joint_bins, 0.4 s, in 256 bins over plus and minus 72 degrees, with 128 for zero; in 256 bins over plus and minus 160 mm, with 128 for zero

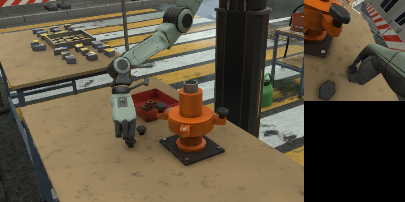R joints 5 40 36 35 -56 -67, 757 54 812, 0 -1 -100, 67 74 0, 21, tips 19 28 149, 20 84 150, 8 52 89, -13 48 79. Torso joints 734. Base. Camera 1483 853 1440, -66 -62 -41, -67 74 -5

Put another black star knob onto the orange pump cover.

128 127 132 127 125 129 9 129 140 125 129 116 125 128 127 123 128 128 123 128 128 128 128
